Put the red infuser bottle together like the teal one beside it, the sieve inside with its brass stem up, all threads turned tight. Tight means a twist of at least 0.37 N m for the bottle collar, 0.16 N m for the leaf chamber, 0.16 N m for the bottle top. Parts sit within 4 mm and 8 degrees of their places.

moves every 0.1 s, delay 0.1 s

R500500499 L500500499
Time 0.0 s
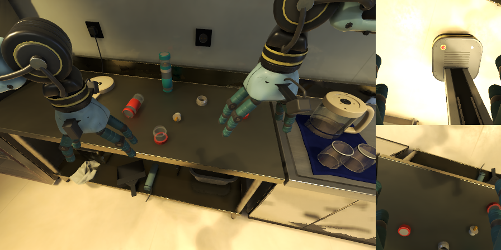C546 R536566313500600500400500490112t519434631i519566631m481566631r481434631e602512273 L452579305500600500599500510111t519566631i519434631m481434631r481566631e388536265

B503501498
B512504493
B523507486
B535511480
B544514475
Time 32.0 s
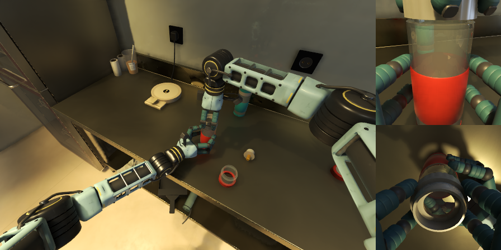C546 R522610360500600500464500407041t520472630i519530631m481529631r481472630e577555306 L521629359578500563563501422050t519534631i519468631m481468631r481534631e428603273

R500499498500577500500
R500499498499577500500
R500499499499576500500
R499499499499572500500
R499499499500552500500
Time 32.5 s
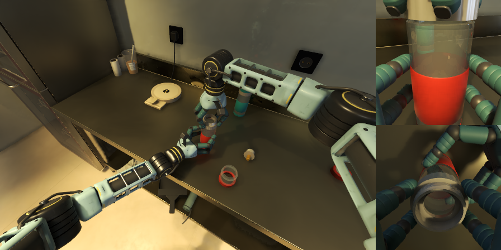C546 R522610360500600500400500491041t520472630i519530631m481530631r481472630e576555306 L521629359578500563563500422050t519534631i519468631m481468631r481534631e428603273

hold
R500499498500510500500i501458480m501457479r501541480
hold
hold
hold
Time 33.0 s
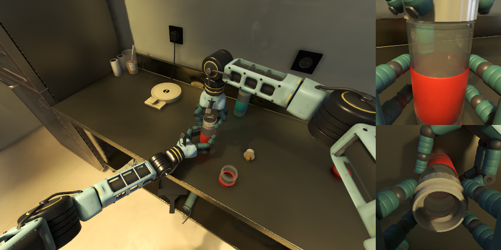C546 R522610360500600500403500526041t520472630i519530631m481530631r481472630e576556306 L521629359578500563563500422050t519534631i519468631m481468631r481534631e428603273

R500499499500499500500t499514496i501477493m501476493r501523493
Rt500499500i500499500m500499500r500500501
R500499499500498500500t500498500i500502500m500502500r500498500
R501499499500494500500t500497500i500504500m500504500r500496500
R501500500500474500500t500495501i500505500m500505500r500494500
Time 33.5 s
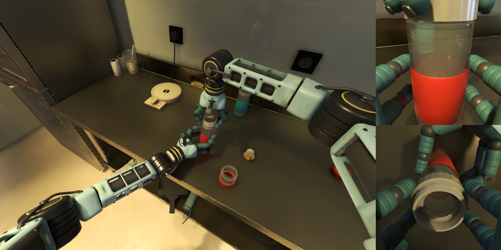C546 R522610360500600500403500524046t520470630i519533631m481532631r481470631e576556306 L521629360578500563563500422050t519534631i519468631m481468631r481534631e428603273

R501500500500451500500t499494501i500505500m500504500r500494500
R500500500500434500500t499496501i500503500r500496500
R500500499500426500500i500500501m500501500
R500499499500424500500i500499500
R500499499500423500500
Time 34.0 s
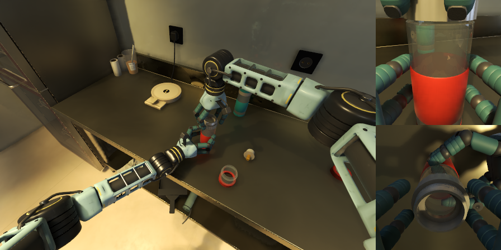C546 R522610361500600500414500450057t519464631i519537631m481536631r481464631e576556306 L521629360578500563563500422050t519534631i519468631m481468631r481534631e428603273

R500499499500424500500
R500500499501424500500
R500500499501424500500
R500499499501423500500
R499499499500423500500
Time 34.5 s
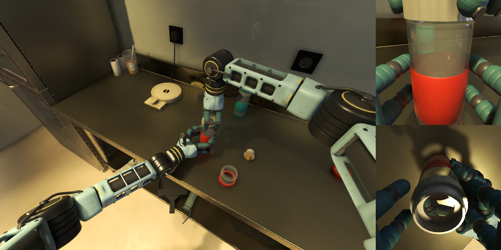C546 R523610361500600500507500400056t519464631i519536631m481536631r481464631e576555306 L521629360578500563563500422050t519534631i519468631m481468631r481534631e428603273

R499499499500423500500
R500500499500424500500
R500500499501424500500
R500499499501424500500
R500499499500423500500
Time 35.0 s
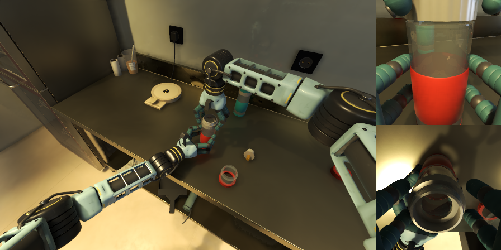C546 R522610361500600500593500462056t519464631i519536631m481536631r481464631e576555306 L521629360578500563563500422050t519534631i519468631m481468631r481534631e428603273

R500499499500423500500
R500500499500423500500
R500500499500424500500
R500500499500424500500
R500499499500424500500
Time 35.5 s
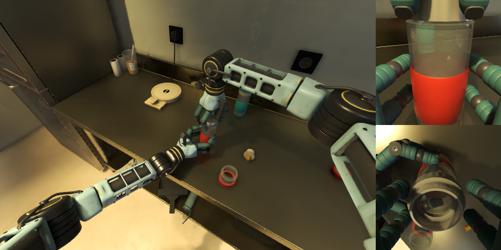C546 R522610361500600500574500567056t519464631i519536631m481536631r481464631e576555306 L521629360578500563563500422050t519534631i519468631m481468631r481534631e428603273

R500499499500423500500
R500499499500423500500
R500500499500427500500
R500500499500448500500
hold
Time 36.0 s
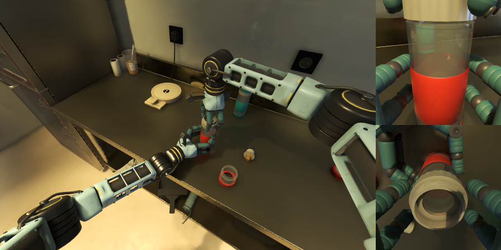C546 R523610361500600500475500597056t519464631i519536631m481536631r481464631e576555306 L521629360578500563563500422050t519534631i519468631m481468631r481534631e428603273

hold
hold
hold
R499499499500500500500
Rt500505500i500495500m500495500r500505500
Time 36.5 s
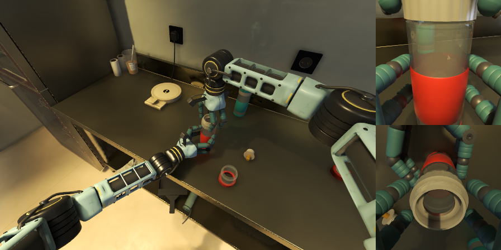C546 R523610361500600500461500592056t519464631i519536631m481536631r481464631e576555306 L521629360578500563563500422050t519534631i519468631m481468631r481534631e428603273

R500499499500501500500
Rt500505500i500495500m500495500r500505500
R500500499500502500500t500502500i500500501m500495500r500505500
R500500499500502500500t499500500m500495500r500505500
R500500499500502500500m500495500r500505500
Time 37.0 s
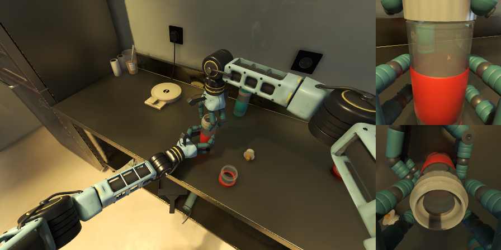C546 R522610361500600500462500593049t519468631i519533631m481531631r481470631e576555306 L521629360578500563563500422050t519534631i519468631m481468631r481534631e428603273

R500500499500514500500t500506499i500491499m500492499r500507499e499498500
R500500499500536500500t500518495i500473492m500475492r500524492
R500500499500557500500t500529490i500459482m500461482r500539482
R500499499500569500500t500531488i500456478m500457478r500542478
R500499499500573500500i500457479m500458479
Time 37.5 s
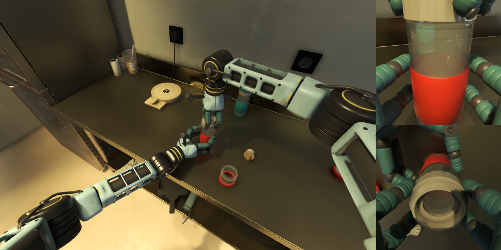C546 R522610361500600500505500600044t519470630i519530631m481528631r481473631e576555306 L521629360578500563563500422050t519534631i519468631m481468631r481534631e428603273

R500499499500573500500t500529489r500541479
R500499499500573500500
R500499499500574500500
R500499500501574500500
R500499500501574500500
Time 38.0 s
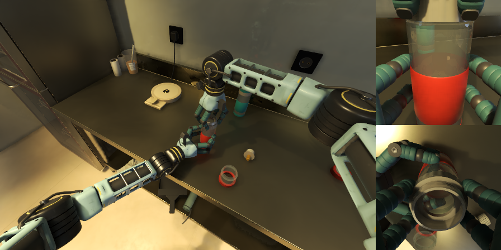C546 R522610360500600499590500544043t520471630i519530631m481527631r481473630e576555306 L521629360578500563563500422050t519534631i519468631m481468631r481534631e428603273

R500499500500573500500
R501499500500573500500
R501499500500574499500e497496501
R501499500500574499500
R501499500500574499500
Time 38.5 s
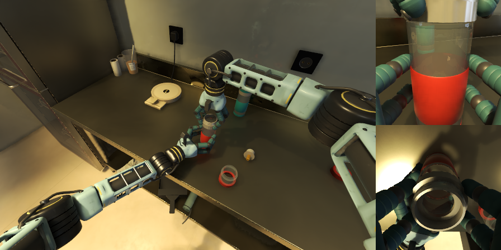C546 R522610361500600500582500443043t520471630i519530631m481527631r481473630e576555306 L521629360578500563563500422050t519534631i519468631m481468631r481534631e428603273

R501499499500574499500
R501499499500574499500
R501499499500573499500
R502499499500573499500
R502499499500573499500
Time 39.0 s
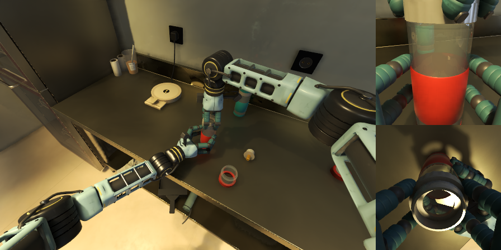C546 R522611361500600500489500401043t520471630i519530631m481527631r481473630e576555306 L521629360578500563563500422050t519534631i519468631m481468631r481534631e428603273

R502499499500574499500
R501499498500574500500
R501499498500574500500
R501499498499574500500
R501499498499561500500
